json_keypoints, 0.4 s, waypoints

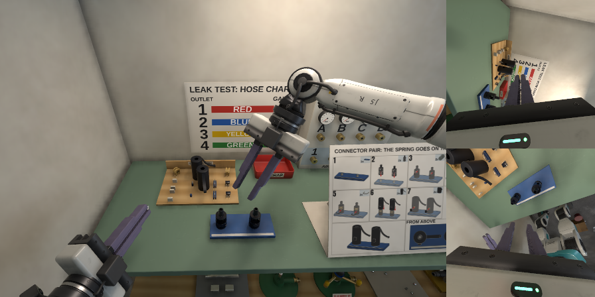R 486 -153 202, -12 48 -87, -78 -59 -21, 33. L 505 89 164, 90 -43 -11, 25 27 93, 4. Base. Camera 156 -20 557, 80 -19 -56, -23 -97 0
{"right": {"points": [501.0, -210.0, 306.7, 506.7, -137.3, 207.7, 465.5, -168.6, 196.5]}, "left": {"points": [398.0, 141.1, 177.6, 508.3, 92.5, 175.6, 502.4, 86.0, 153.2]}, "base": [0.0, 0.0, 0.000]}

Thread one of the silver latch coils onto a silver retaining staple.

{"right": {"points": [574.7, -202.3, 260.3, 589.9, -121.3, 169.1, 542.1, -141.4, 158.6]}, "left": {"points": [397.8, 141.1, 177.6, 508.4, 92.7, 176.5, 502.0, 85.6, 152.4]}}
